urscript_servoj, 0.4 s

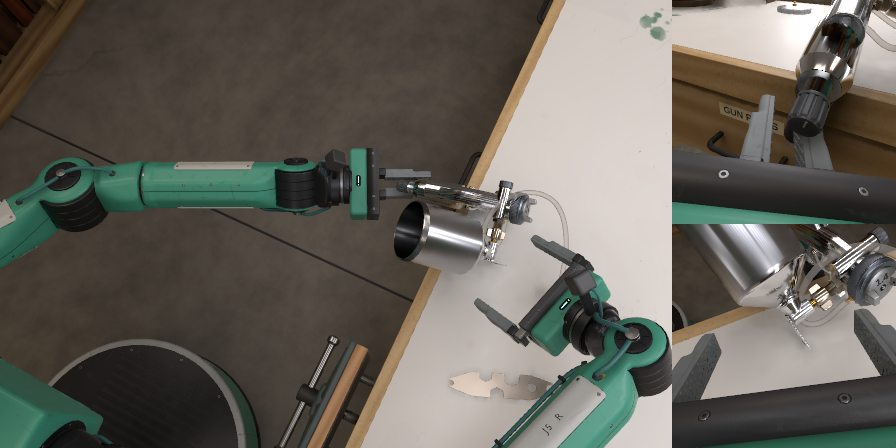R joints -38 111 29 57 -15 89 -98, 583 -616 1000, 31 77 -56, 95 -30 12, 110. L joints 78 -22 -85 43 -144 2 31, 697 -434 901, 44 -89 -6, -89 -43 -14, 16. Torso joints 446. Camera 296 -565 1926, 26 21 -94, 44 -89 -8
servoj([-0.6549, 1.9318, 0.5012, 1.0012, -0.2567, 1.5552, -1.7054]) # right
rq_move(0) # right
servoj([1.3578, -0.3872, -1.4757, 0.7477, -2.5083, 0.0319, 0.5337]) # left
rq_move(217) # left
set_torso([0.446])

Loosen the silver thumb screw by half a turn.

servoj([-0.3760, 1.8540, 0.4576, 1.2459, -0.5349, 1.4237, -1.7055]) # right
servoj([1.3580, -0.3905, -1.4755, 0.7441, -2.5076, 0.0292, 0.5340]) # left
